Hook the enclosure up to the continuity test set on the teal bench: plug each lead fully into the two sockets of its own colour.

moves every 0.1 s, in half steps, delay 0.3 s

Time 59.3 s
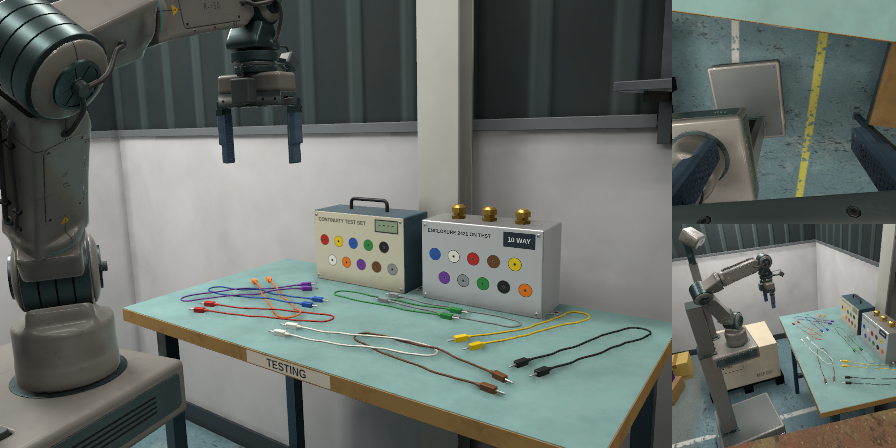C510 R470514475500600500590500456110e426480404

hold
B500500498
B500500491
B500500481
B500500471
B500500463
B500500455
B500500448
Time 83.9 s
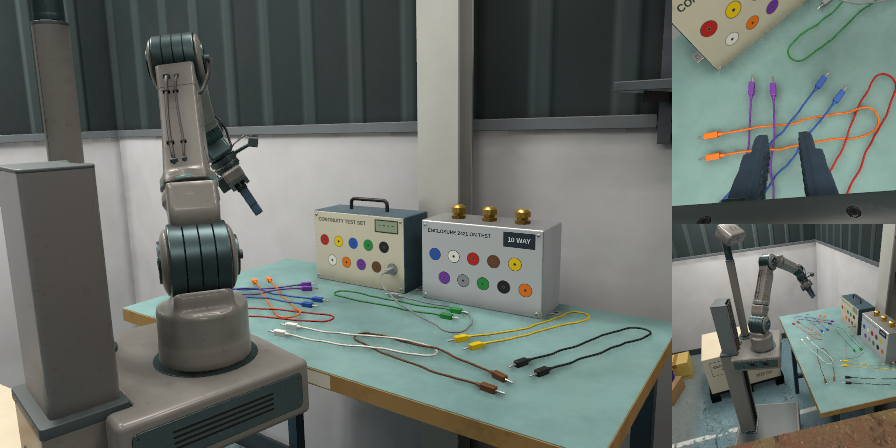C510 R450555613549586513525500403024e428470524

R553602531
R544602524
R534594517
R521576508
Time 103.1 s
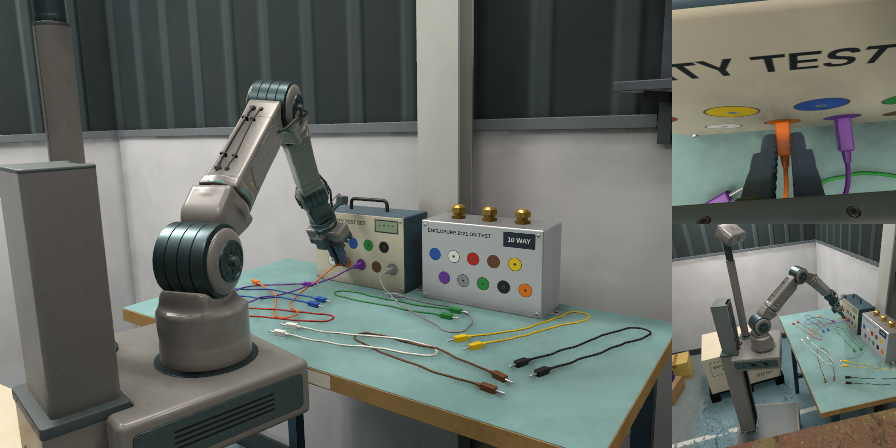C510 R500594636531587539579500438011e469491544

hold
R500500500
hold
hold
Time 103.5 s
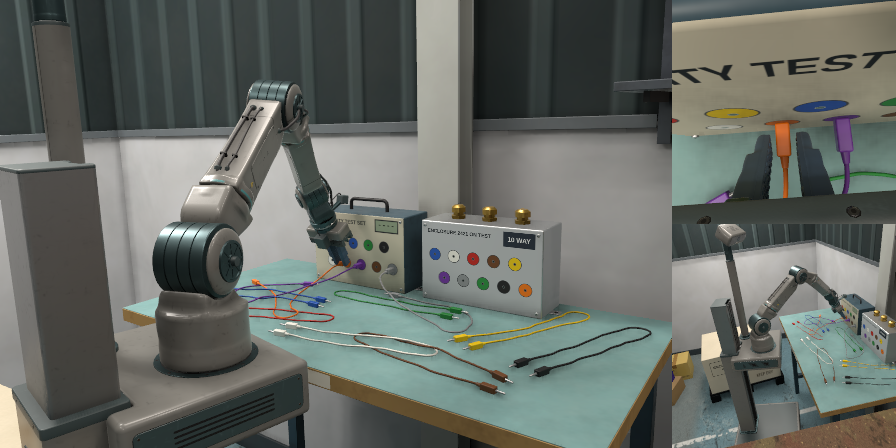C510 R500594636530587539579500438020e469491544

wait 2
R492478488
R486454474500502500504e490460469
R491448451500514500500e481452463
R506460436499526498500e470454463
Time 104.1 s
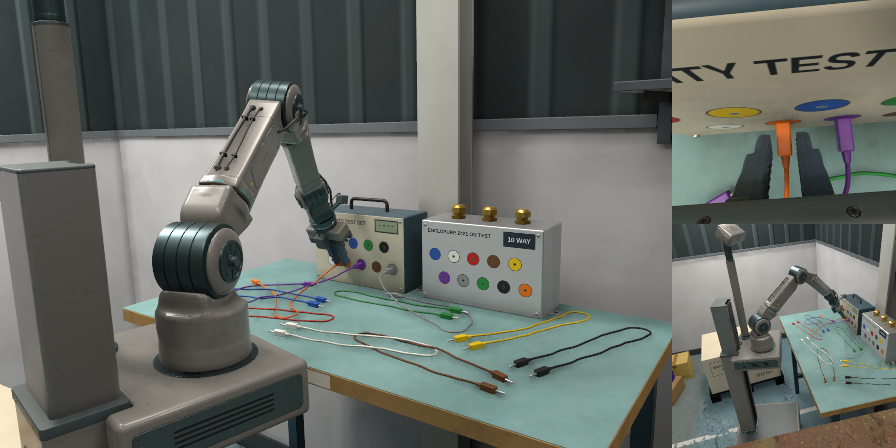C510 R500594636531587539579500438020e469491544

R525478429499538498500
R541490426500546500500
R559498422500554500500
R569500420498558501500
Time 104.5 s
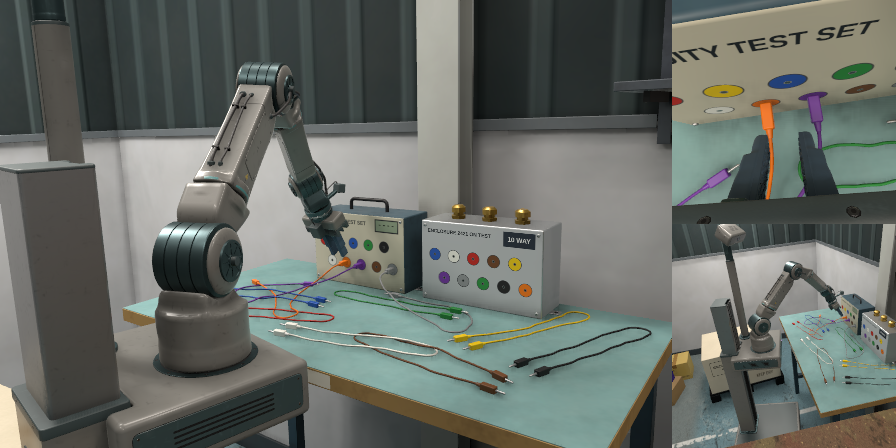C510 R499584626535587536572500431024e465481536

R574500420498560501500
R576500421500562500500
R575500424499560498500
R574500427499560498500
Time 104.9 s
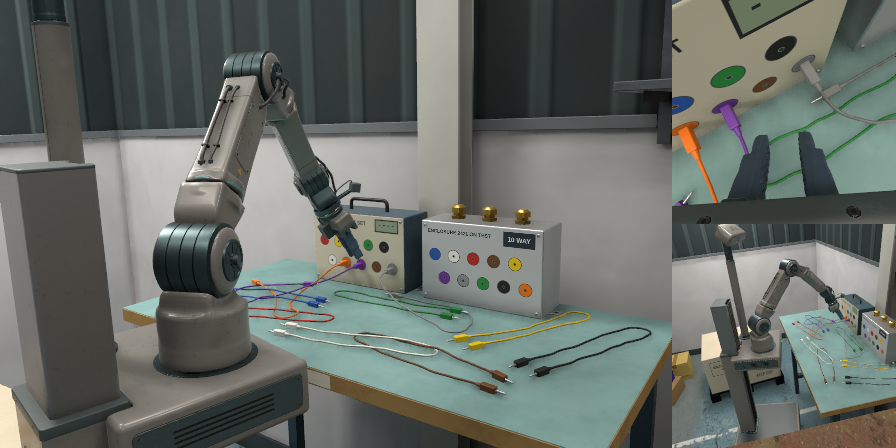C510 R511583610546587520540500408024e461478534

R574500427500560500500e533514505
R573502425498560501500
R573504423498560501500
R565508426500558500500
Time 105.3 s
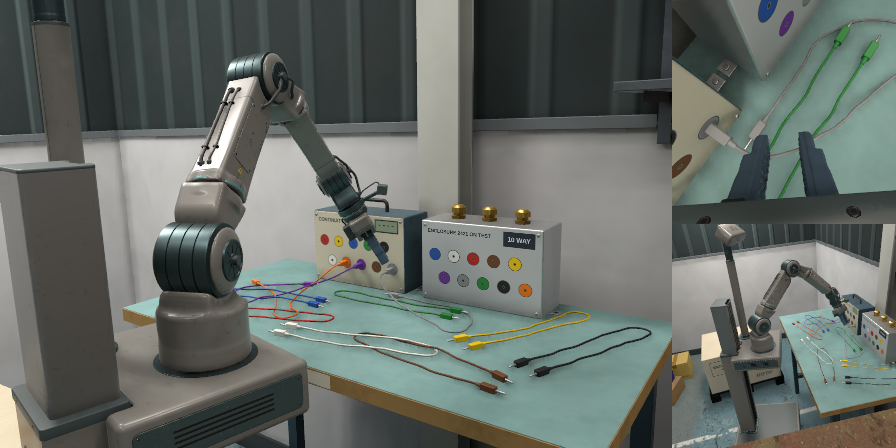C510 R528583593550586498495500400024e464479535

R554516436499548498500
R544524447499538498500
R534534463500524500500
R523538474500512500500
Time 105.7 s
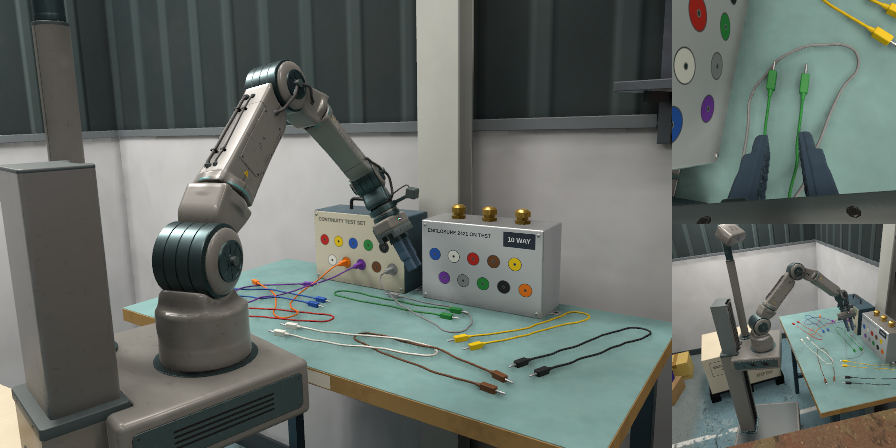C510 R544584577543587476451500413024e472484536

R513524485500504500500
R504508494500502500500
hold
hold
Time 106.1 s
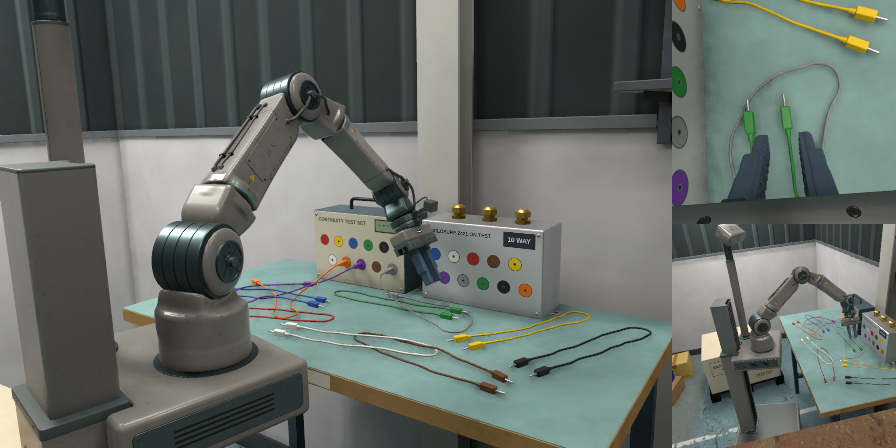C510 R552591569538587467435500424024e478489539

R505520496500496500500
R508540490500494500500
R514554483500494500500
R518558481
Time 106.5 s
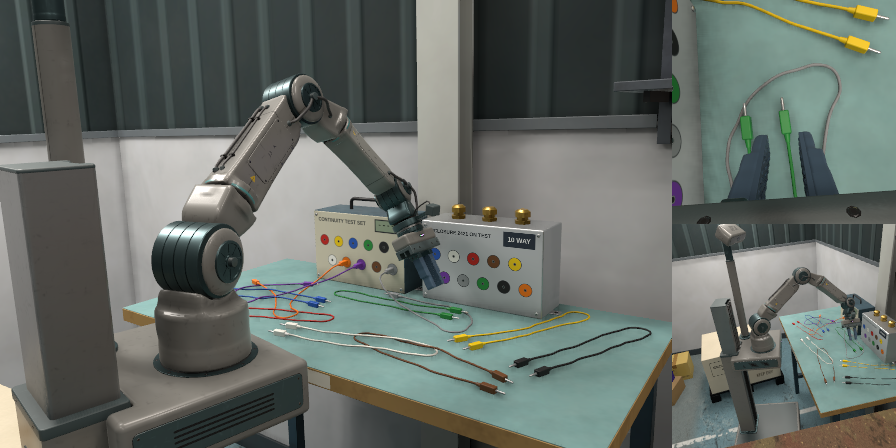C510 R552592568537587467434500425024e479490539

R515552484500498500500
R513540490500498500500
R506520495
R501506497
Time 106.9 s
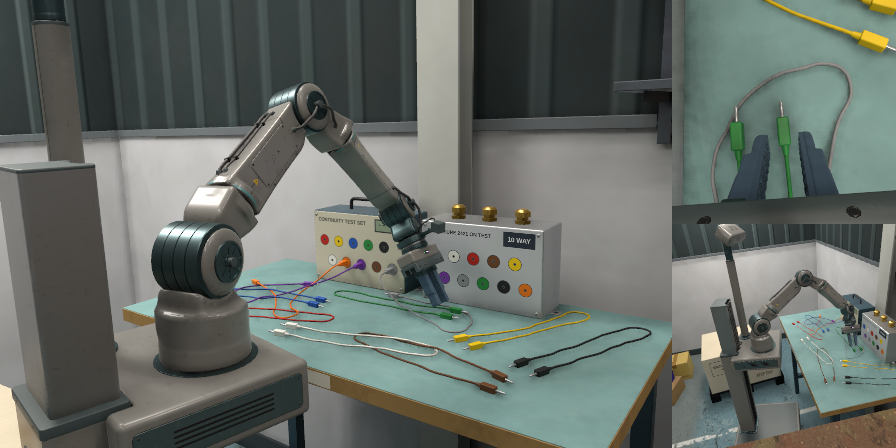C510 R555603565539587468437500423024e482495541

R500500500500500500476
hold
hold
hold
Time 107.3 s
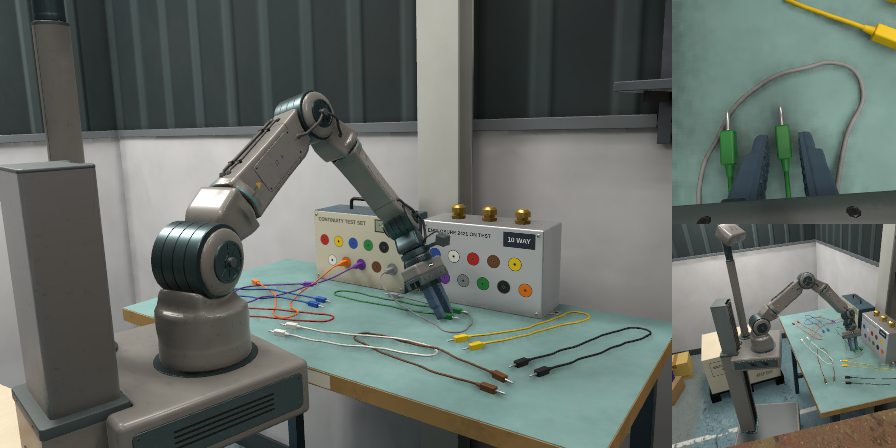C510 R557608563539586468437500422024e484498543

hold
hold
hold
hold
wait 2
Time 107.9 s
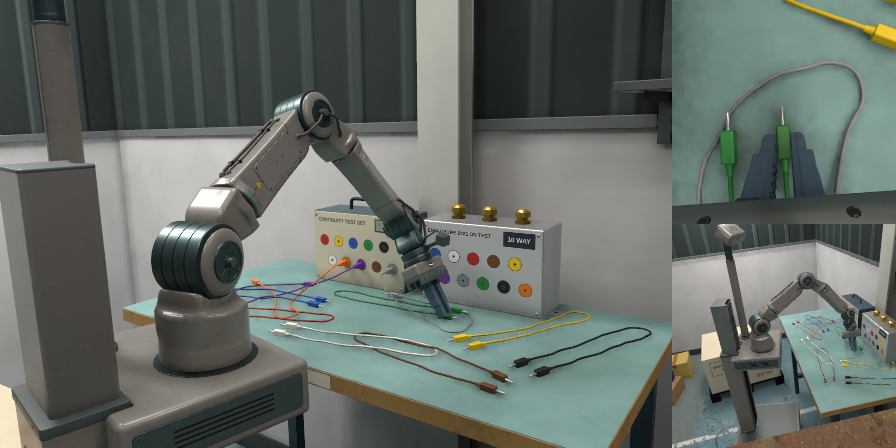C510 R557608563539586468437500422011e484498543

R492476506
R486448513500498500500
R491426513500492500500e484454470
R501418508500486500500
R515418500500478500500
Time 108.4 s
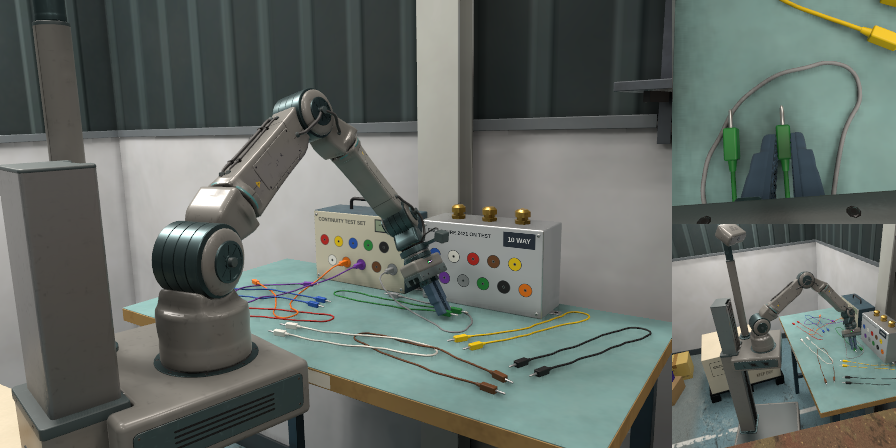C510 R556605564539587469438500422011e483497542

R523426496500468500500
R526438495500456500500
R527448497500446500500
R523464498500440500500
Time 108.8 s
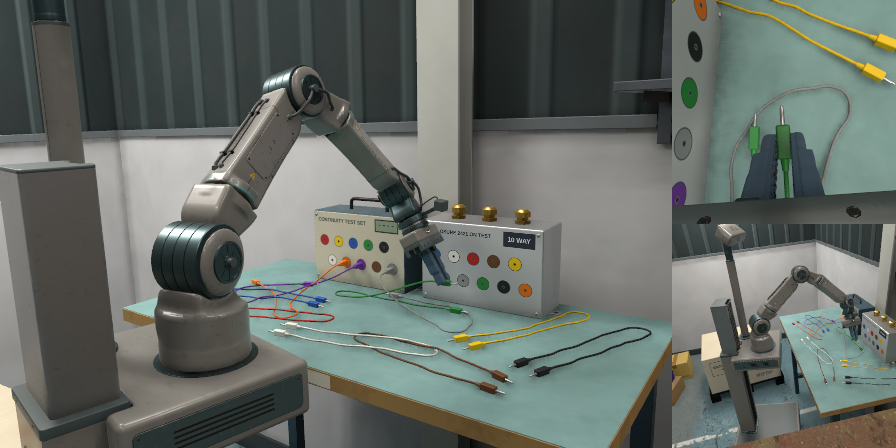C510 R557587566543586474449500414011e480486535

R518478501500440500500
R514490502500440500500
R512496503501440502500
R512498503503440501500
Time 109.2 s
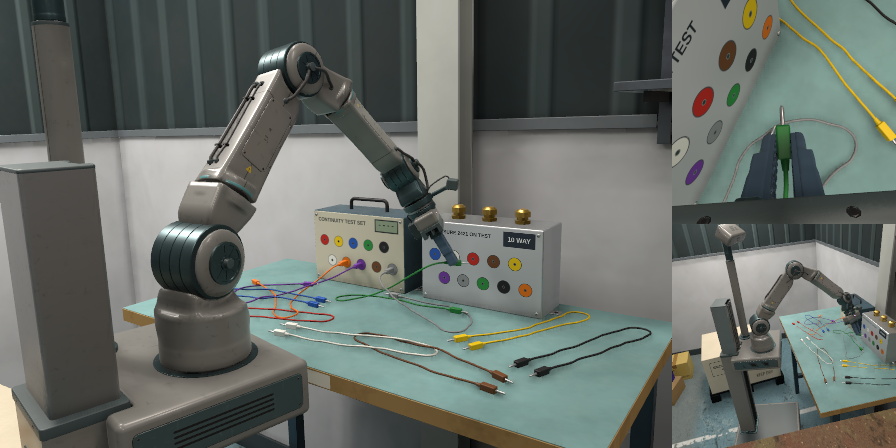C510 R562578565550586494488500401011e480477523

R512498501502440499500
R513500499500440500500
R517502499501440502500
R526508495501442502500
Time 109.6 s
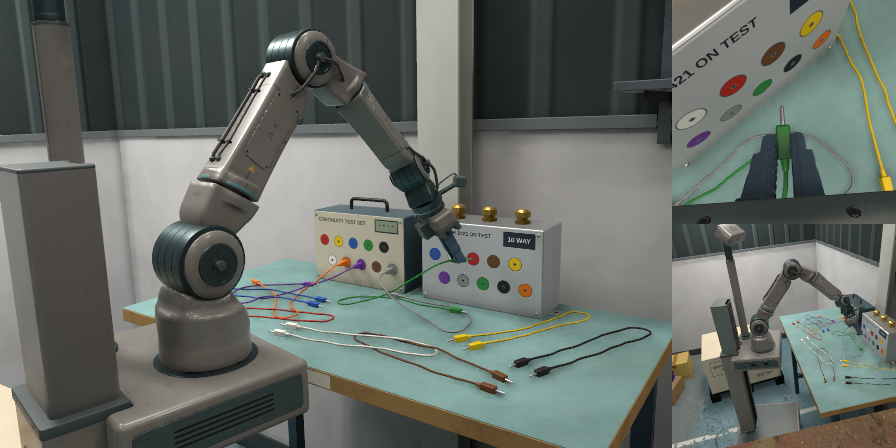C510 R565577566547587516533500406011e485473511

R533516491502448499500
R526546495502466499500
R516574501500484500500
R507572506500494500500
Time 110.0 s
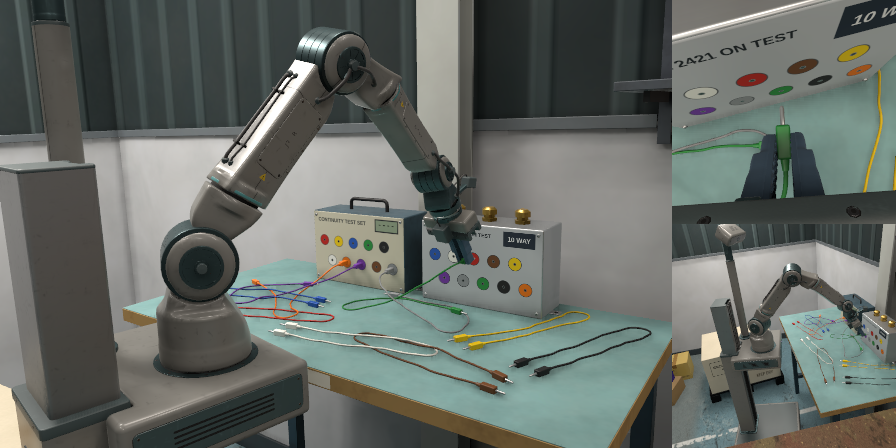C510 R569578565536587534570499429011e499475494

R502552504
R501526497
R500510500
hold
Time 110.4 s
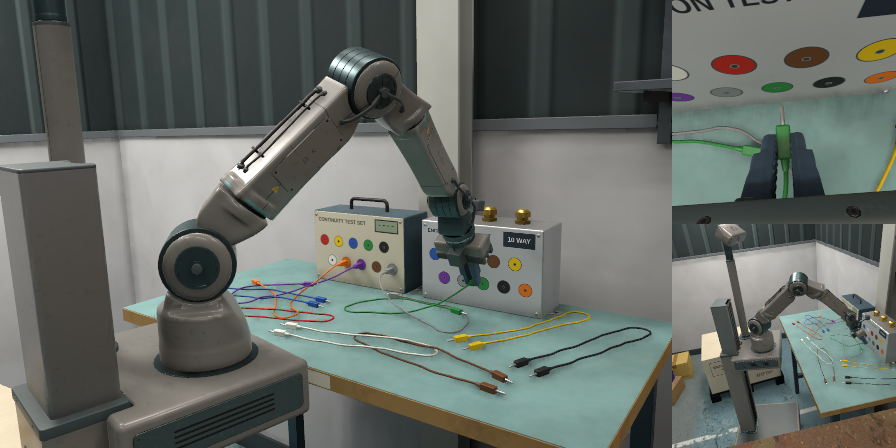C510 R573592566531587539578500438011e511484490

hold
R508500512500498500500
R513500523500496500500
R510502517500496500500
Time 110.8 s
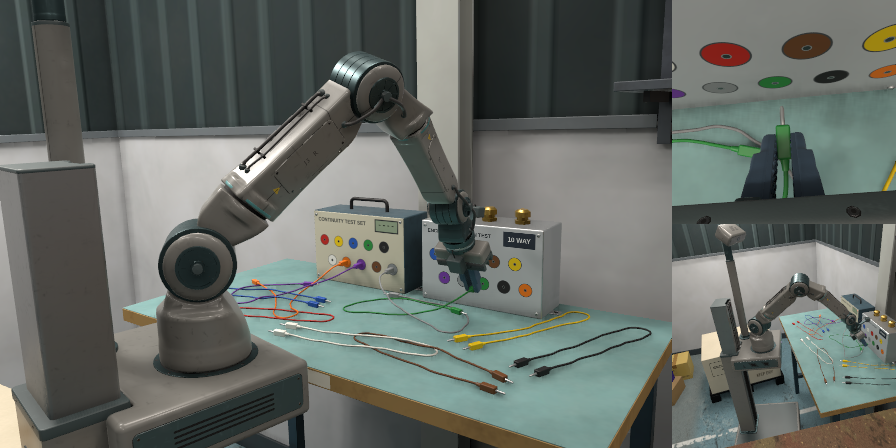C510 R573594566531587539578500437011e512486492

hold
R500498500
hold
hold
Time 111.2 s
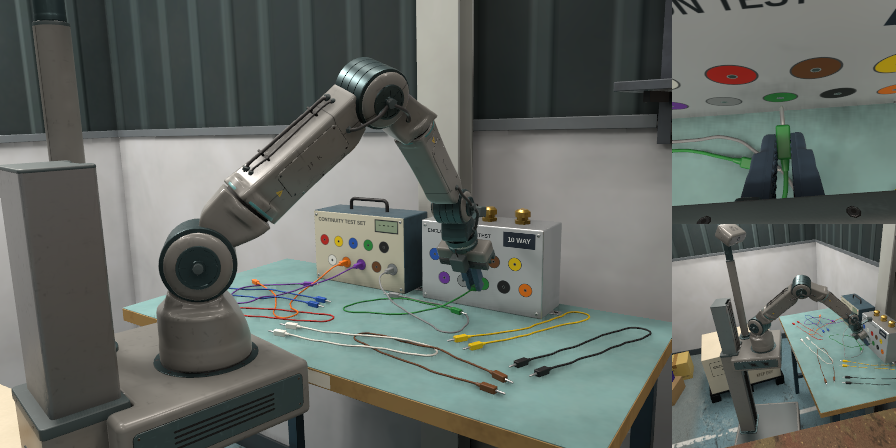C510 R575594569530587540580500439011e514488493

hold
R501498502
R502498504
R506502508
R510506513
R512504512
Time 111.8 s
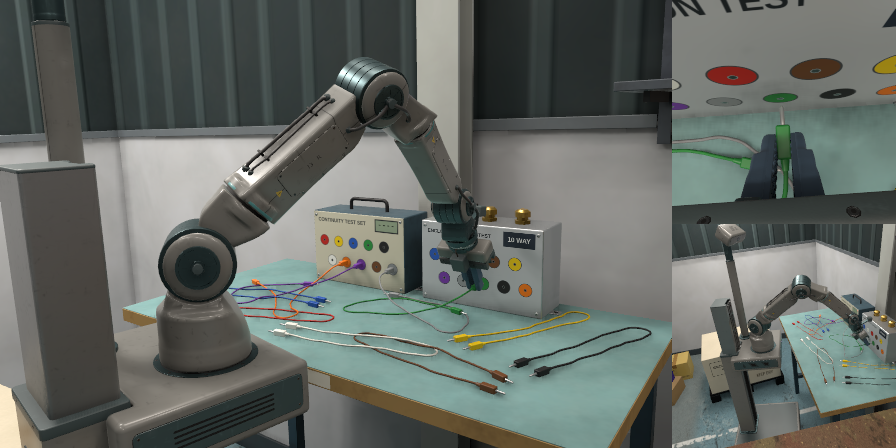C510 R575594569530587540579500439011e514488493

R509500511
hold
R504500505
hold
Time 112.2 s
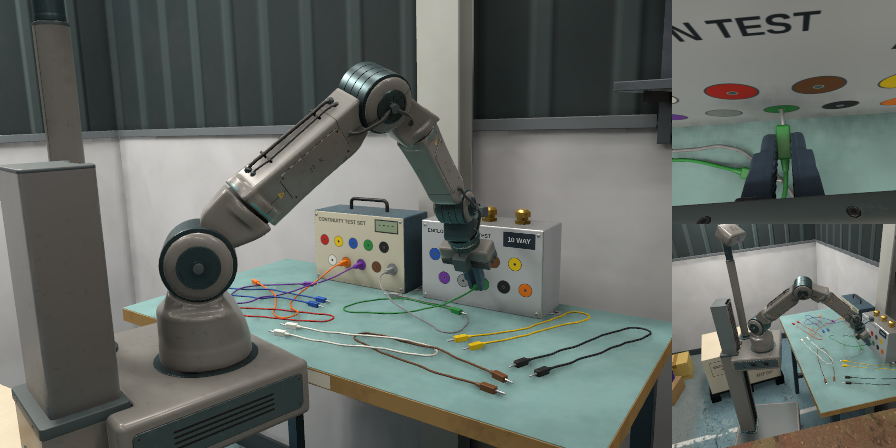C510 R576595571530587540580500439011e515490494

hold
R509498509
R515498518
R516498521
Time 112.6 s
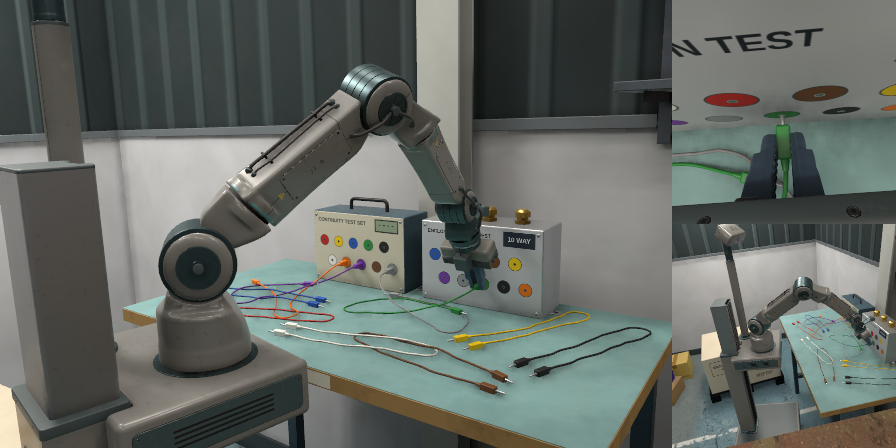C510 R577595572530587540580500439011e516491495

R518500520
R515500518
hold
hold
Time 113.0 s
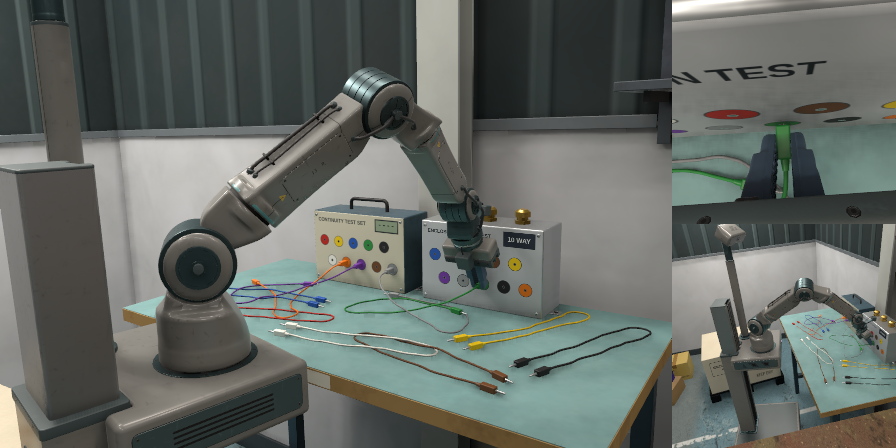C510 R578594574529587539579500439011e517492496

R508498507
R500498500
R497498499
R499498498
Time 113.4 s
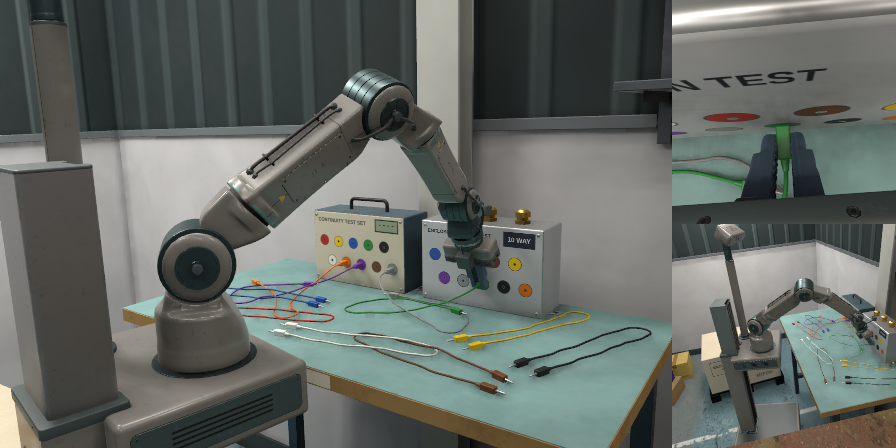C510 R578594574529588538579500439011e517493496

hold
hold
R500496500500500500510e504502494
R500496500500500500509
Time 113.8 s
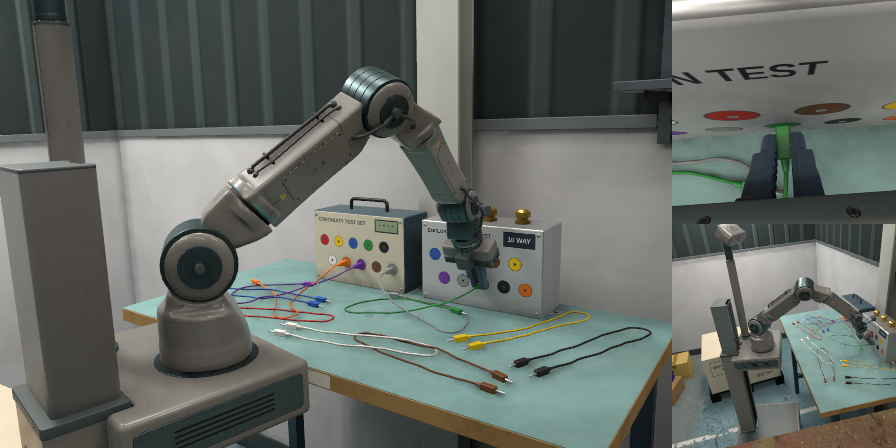C510 R578595574530587539579500439011e516492496

R500498500
hold
hold
hold
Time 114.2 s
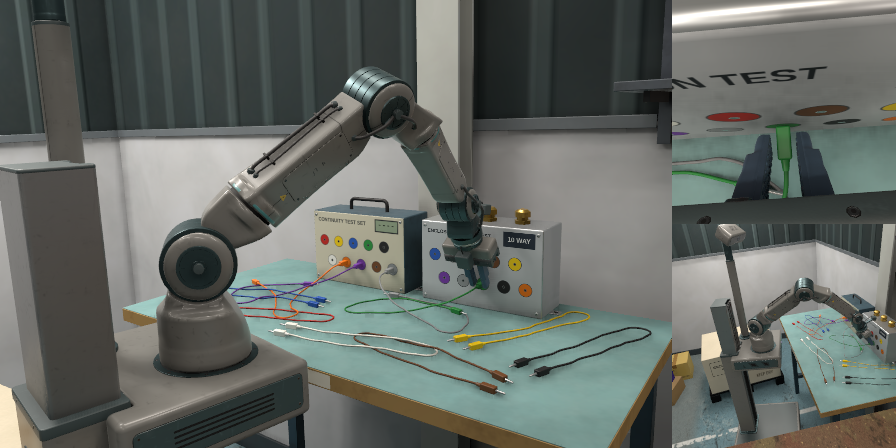C510 R578594574530587539579500439020e516492495

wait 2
R491476489
R482454475500504500504
R479448454500518500500
R479460439500532500500
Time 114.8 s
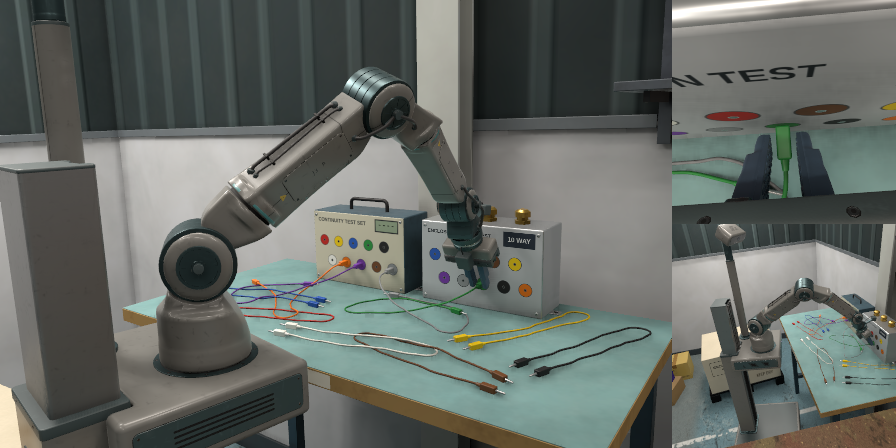C510 R578594574530587539579500439020e517492495

R485478432500544500500
R487492427498554501500
R488498424498558501500
R487498423498560501500
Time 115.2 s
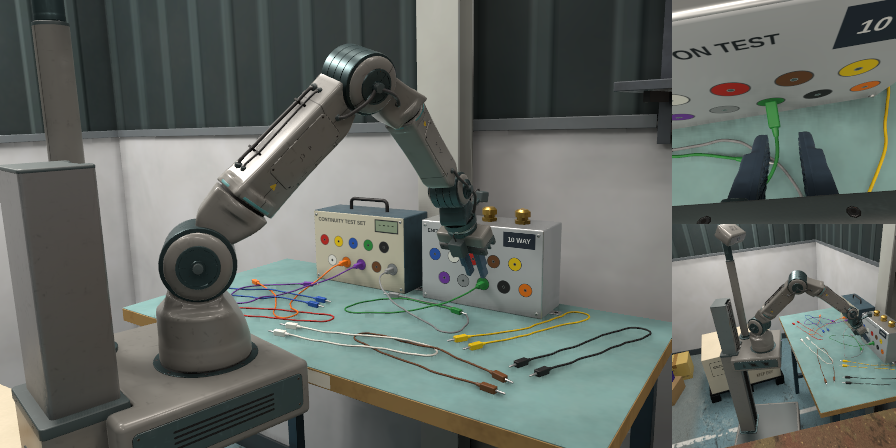C510 R574585565535587535571500429024e507481492

R487498418499562498500
R487498418499562498500
R484500422498562501500
R484500422498562501500e468500536
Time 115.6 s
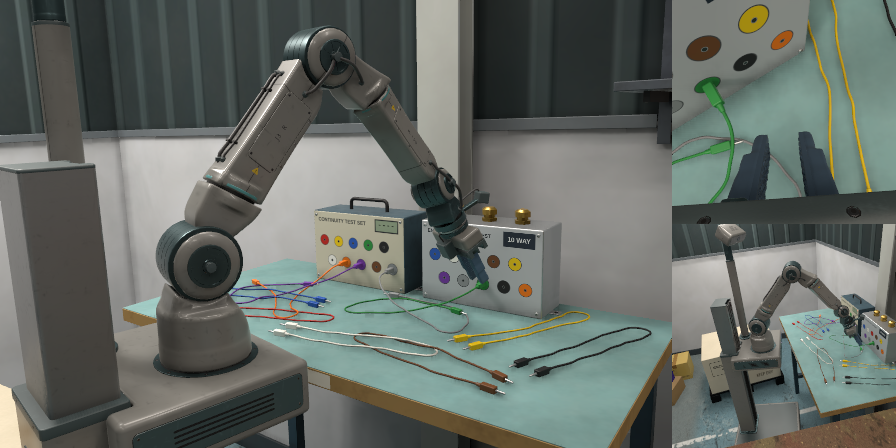C510 R572583548546587518535500406024e492473503

R483500420497560499500
R481502421497560499500
R480502421498562501500
R481504421498562501500
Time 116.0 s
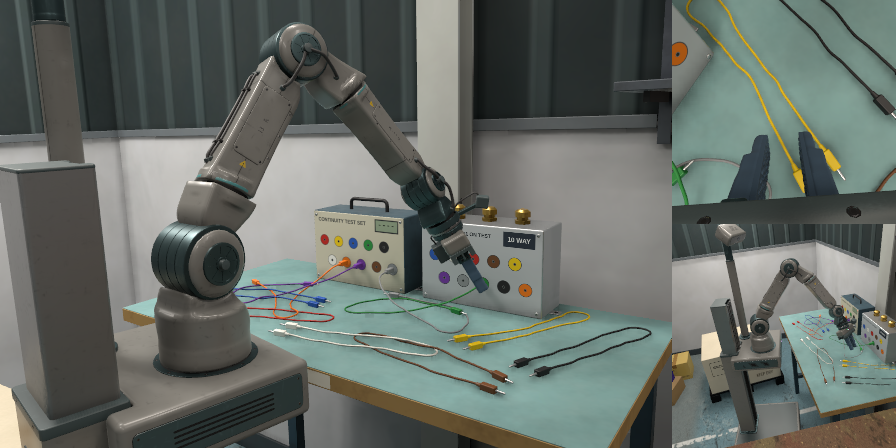C510 R569583530550587495489501401024e481471512

R481504421500562500500
R479506424500560500500
R480514428498554501500
R485522434498546501500
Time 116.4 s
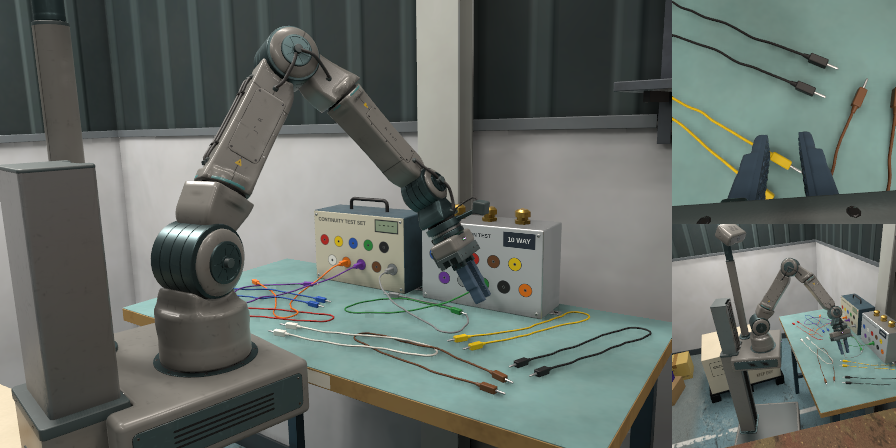C510 R565584513542586473445500416024e478472517

R494534448500530500500
R499538463500516500500
R500526480500508500500
hold
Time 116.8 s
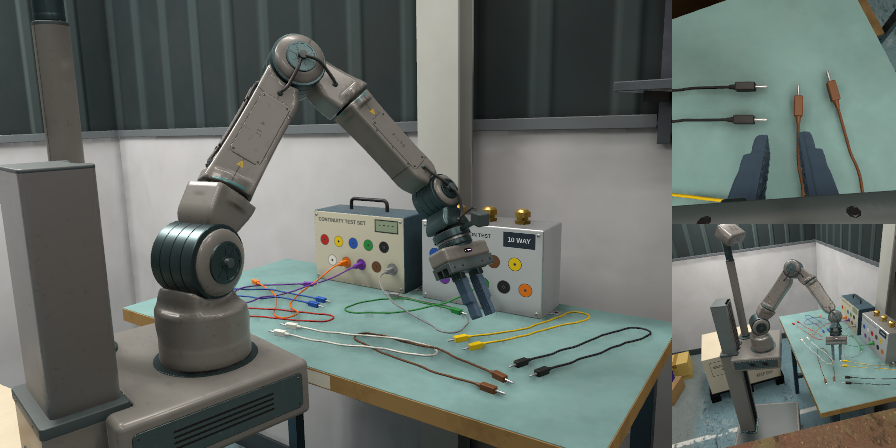C510 R561587497528586458416500445024e482476520

R500500500
hold
R502504499
R504520494
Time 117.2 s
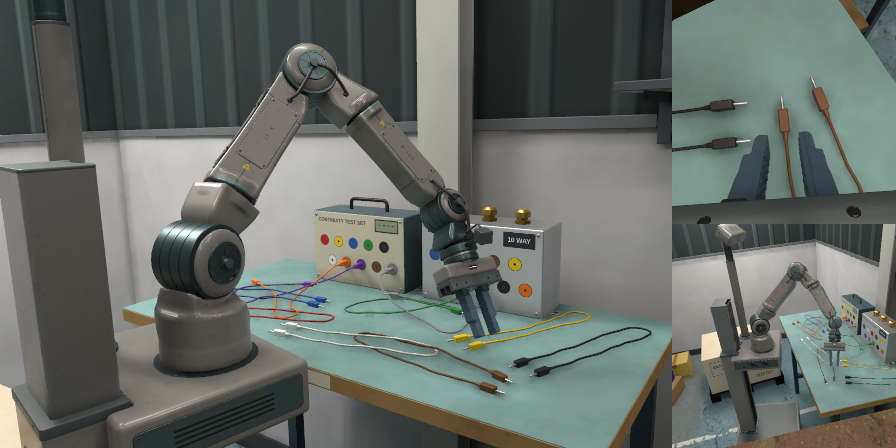C510 R561592492524586456412500452024e486479522

R508540488
R511554482
R512558477
R510552478
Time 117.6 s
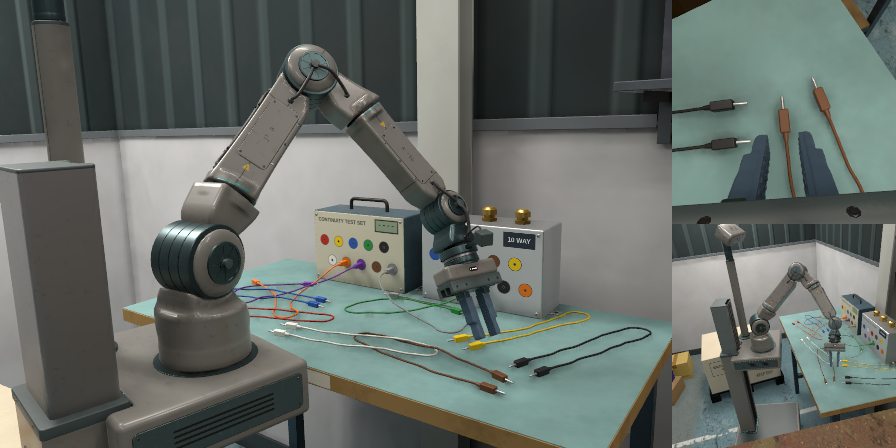C510 R562594491524586456412500452024e487480522

R509540485
R503520492
R501506497
hold
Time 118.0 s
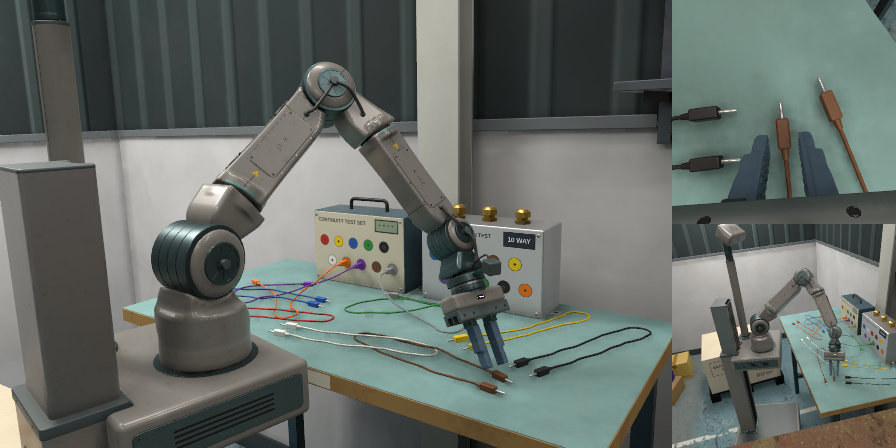C510 R564606487524586456412500452024e495488525

R500500500500502500476
hold
R503500501500500500500
hold
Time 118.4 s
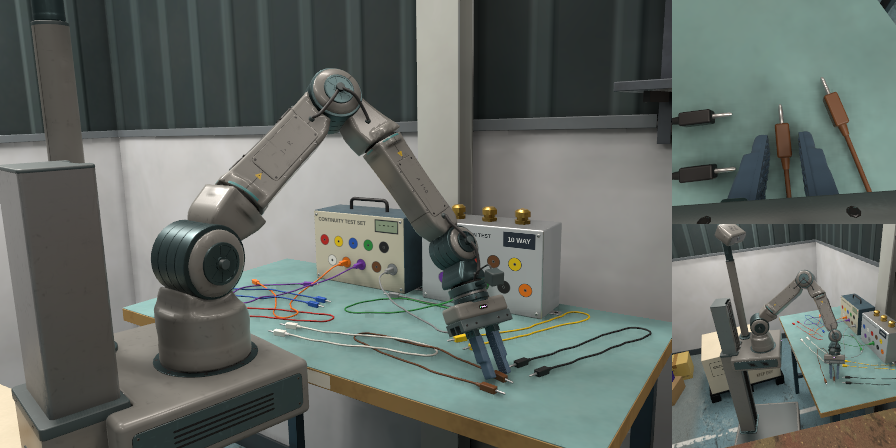C510 R565608486524586456412500452024e497490525

R500500500
hold
hold
R495476509e484478490
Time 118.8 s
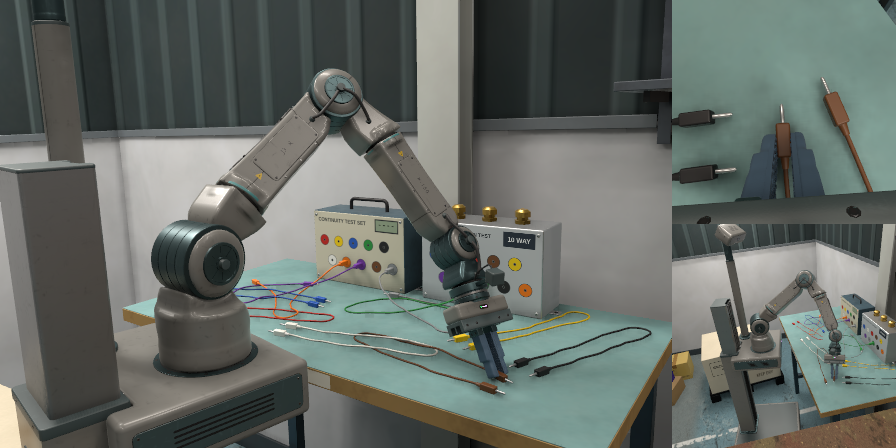C510 R565608486524586456412500453011e497490525

R489450520500498500500
R486430528500492500500
R487422534500488500500
R489424534500482500500
R488430536500478500500
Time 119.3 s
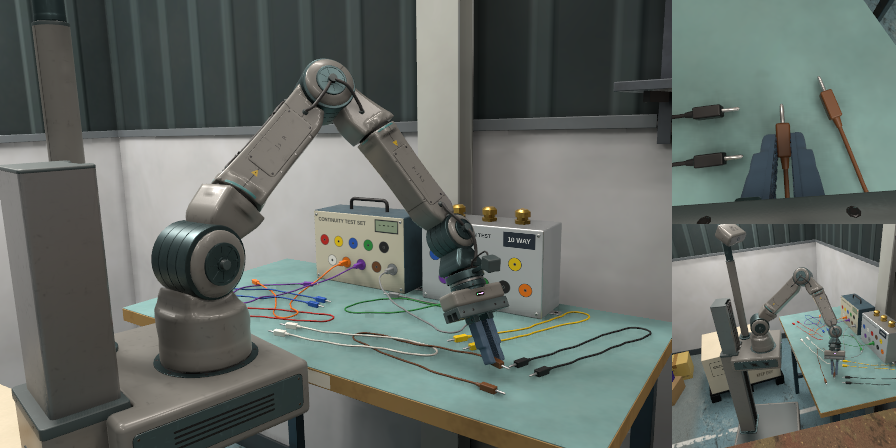C510 R563601489525587456413500451011e494486524

R483426554498468501500
R475422575498458501500
R464436595500452500500
R459456607500448500500
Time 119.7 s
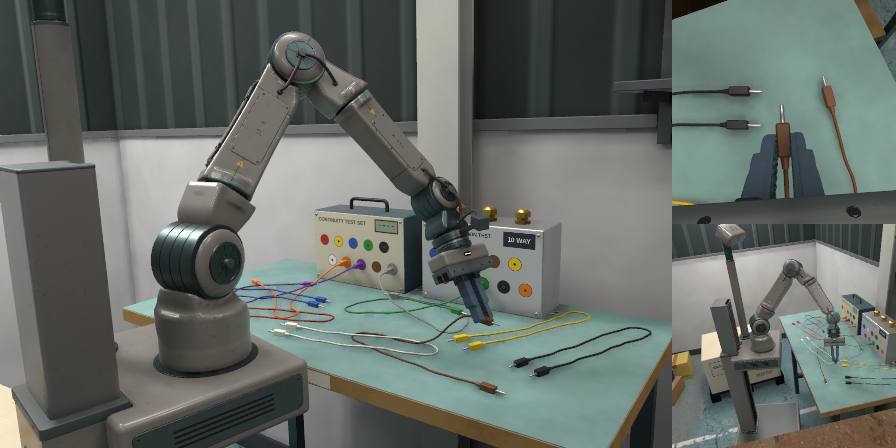C510 R560585497531587461421500439011e481475519

R456478617500448500500
R454492620500450500500
R452498621500452500500
R452500621501450502500
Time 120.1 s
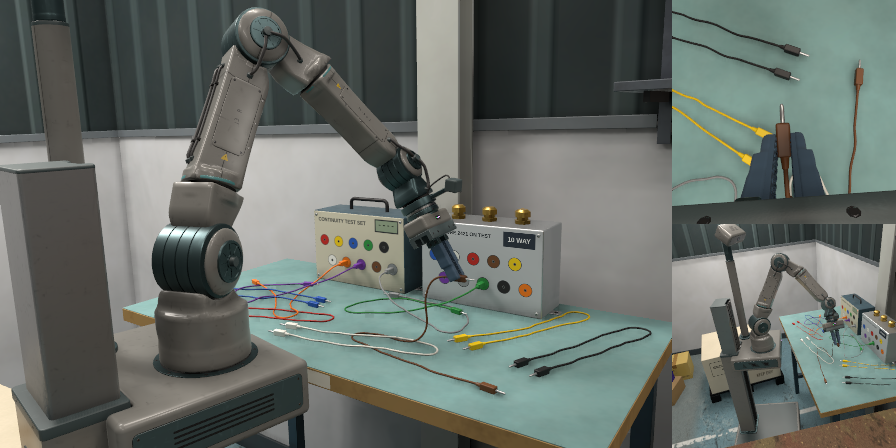C510 R552572518544586474449500414011e466465511

R451502619501450502500
R451502619500452500500
R449502620500452500500
R447502621501450502500
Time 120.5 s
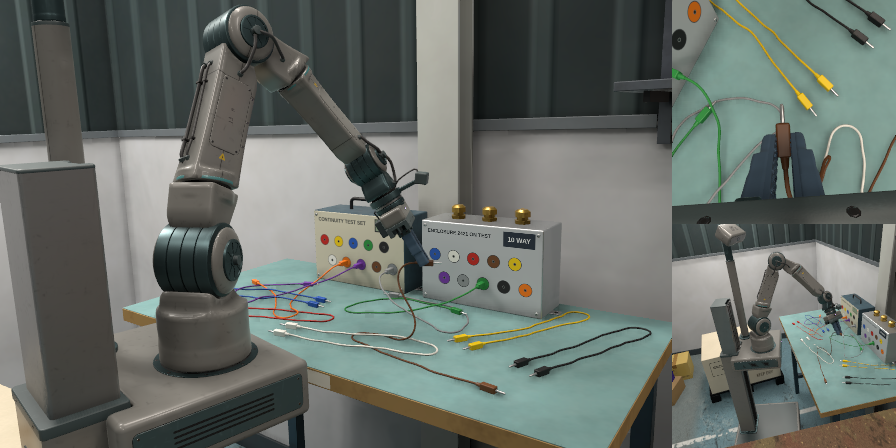C510 R541572545550586492485500401011e459463511

R449500620501450502500
R449500620503450501500
R450504622503450501500
R455508617500450500500
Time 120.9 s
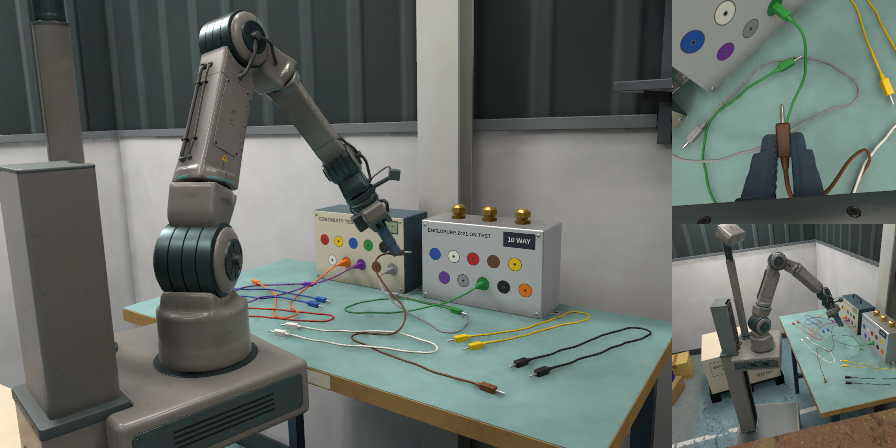C510 R529572571549587510522499402011e456464514

R465510606500452500500
R476516592501456502500
R487526578503460501500
R496542563503466501500
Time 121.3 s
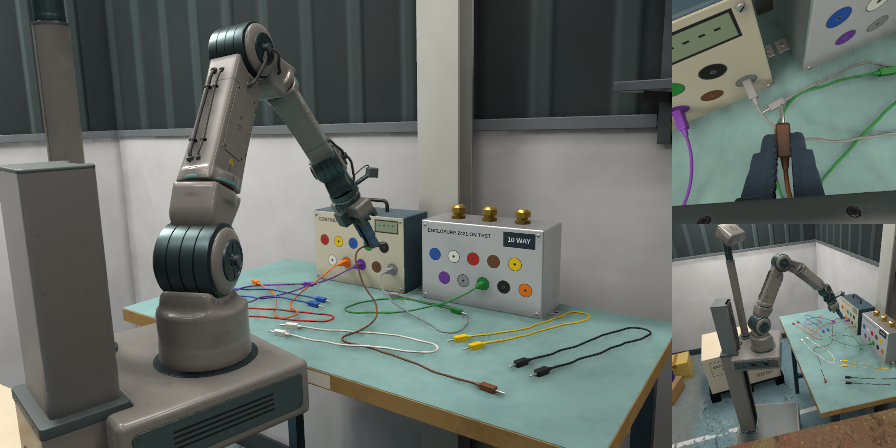C510 R518573597542587528557499418011e459468520

R502564543501478502500
R505578522500490500500
R504570509
R502550504500498500500
